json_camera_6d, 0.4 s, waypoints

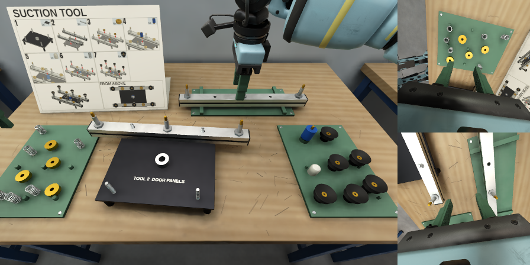R 102 -114 469, 0 65 76, 3 -76 65, 53. L -385 2 347, -1 64 77, 3 -77 64, 46. Base. Head 0 50. Camera 1282, 0 -65 -76
{"right": {"position": [0.102, -0.114, 0.469], "rotation": [-1.000, -0.026, 0.017, 0.031, -0.760, 0.649], "gripper": 0.053}, "left": {"position": [-0.385, 0.002, 0.347], "rotation": [-1.000, -0.024, 0.013, 0.027, -0.769, 0.639], "gripper": 0.046}, "base": [0.000, 0.000, 0.000], "head": [-0.001, 0.869]}

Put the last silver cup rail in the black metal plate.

{"right": {"position": [0.141, -0.164, 0.539], "rotation": [-1.000, 0.006, 0.002, -0.003, -0.767, 0.642], "gripper": 0.053}, "left": {"position": [-0.385, 0.002, 0.347], "rotation": [-1.000, -0.024, 0.013, 0.027, -0.768, 0.639], "gripper": 0.046}, "base": [0.000, 0.000, 0.000], "head": [-0.001, 0.870]}
